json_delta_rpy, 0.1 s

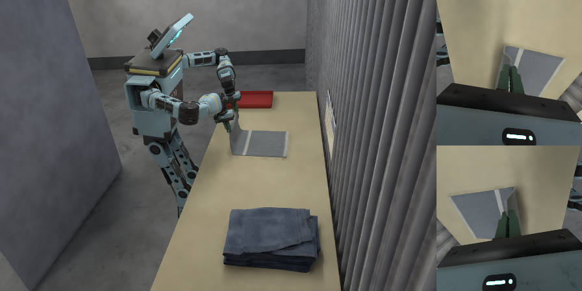R 420 -122 164, 22 1 -97, -97 -2 -22, 3. L 424 137 164, 22 0 -97, 97 -1 22, 4. Base. Camera 782 -1735 1127, -22 81 -54, 97 20 -10

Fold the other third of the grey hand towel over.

{"right": {"position": {"x": 8.2, "y": 0.1, "z": -2.2}, "rotation": {"roll": -0.3, "pitch": 0.9, "yaw": 0.2}}, "left": {"position": {"x": 8.2, "y": 0.1, "z": -2.3}, "rotation": {"roll": 0.0, "pitch": 0.9, "yaw": 0.0}}}
